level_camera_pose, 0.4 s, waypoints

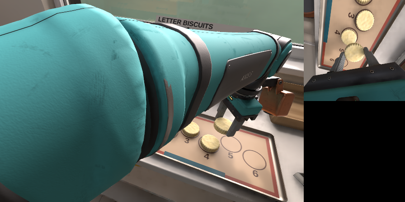R 237 365 330, -1 100 0, -20 0 98, 56. Camera 448, 3 65 76, 100 -4 0
R559591332499600500480500598056

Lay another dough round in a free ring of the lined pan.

R570603329500600500480500598052
